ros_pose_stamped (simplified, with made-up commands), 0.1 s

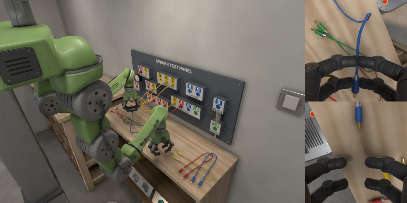R 420 -121 50, 0 0 -100, 95 -30 0, 24, tips 19 -20 130, 18 20 131, -18 20 130, -18 -20 130. L 479 219 134, 0 0 -100, -87 50 1, 0, tips 19 7 129, 18 -4 130, -18 -11 129, -18 12 129. Base. Camera -57 -666 805, 54 67 -51, 76 -65 -6
right_pose: {position: {x: 0.4198, y: -0.1209, z: 0.0500}, orientation: {x: 0.808, y: 0.590, z: -0.002, w: 0.000}}
right_gripper: {position: 0.0245}
right_thumb: {thumb_x: 0.0186, thumb_y: -0.0203, thumb_z: 0.1305}
right_index: {index_x: 0.0184, index_y: 0.0202, index_z: 0.1306}
right_middle: {middle_x: -0.0184, middle_y: 0.0202, middle_z: 0.1305}
right_ring: {ring_x: -0.0184, ring_y: -0.0203, ring_z: 0.1304}
left_pose: {position: {x: 0.4791, y: 0.2194, z: 0.1345}, orientation: {x: 0.501, y: -0.866, z: -0.003, w: 0.001}}
left_gripper: {position: 0.0000}
left_thumb: {thumb_x: 0.0187, thumb_y: 0.0070, thumb_z: 0.1293}
left_index: {index_x: 0.0184, index_y: -0.0035, index_z: 0.1300}
left_middle: {middle_x: -0.0184, middle_y: -0.0113, middle_z: 0.1294}
left_ring: {ring_x: -0.0184, ring_y: 0.0116, ring_z: 0.1293}
base: {forward: 0.0000, left: 0.0000, turn_left: 0.000}

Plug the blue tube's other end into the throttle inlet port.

right_pose: {position: {x: 0.4195, y: -0.1211, z: 0.0500}, orientation: {x: 0.809, y: 0.588, z: -0.002, w: 0.002}}
right_gripper: {position: 0.0241}
right_thumb: {thumb_x: 0.0186, thumb_y: -0.0200, thumb_z: 0.1304}
right_index: {index_x: 0.0184, index_y: 0.0201, index_z: 0.1305}
right_middle: {middle_x: -0.0184, middle_y: 0.0203, middle_z: 0.1304}
right_ring: {ring_x: -0.0184, ring_y: -0.0204, ring_z: 0.1303}
left_pose: {position: {x: 0.4789, y: 0.2196, z: 0.1342}, orientation: {x: 0.501, y: -0.866, z: -0.003, w: 0.002}}
left_thumb: {thumb_x: 0.0186, thumb_y: -0.0013, thumb_z: 0.1242}
left_index: {index_x: 0.0184, index_y: 0.0106, index_z: 0.1197}
left_middle: {middle_x: -0.0184, middle_y: 0.0032, middle_z: 0.1214}
left_ring: {ring_x: -0.0184, ring_y: -0.0025, ring_z: 0.1215}
